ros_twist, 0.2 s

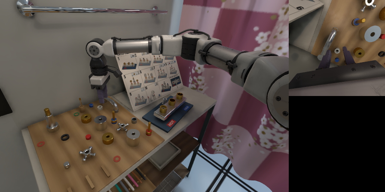R 802 183 77, -2 -1 -100, -79 61 1, 38. Base. Camera 232 351 451, 70 -49 -53, -54 -84 5

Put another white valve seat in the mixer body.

twist: {linear: {x: 0.056, y: 0.058, z: -0.118}, angular: {x: 0.00, y: 0.00, z: 0.00}}
gripper: {position: 0.038}
cmd_vel: {linear: {x: 0.000, y: 0.000}, angular: {z: 0.00}}
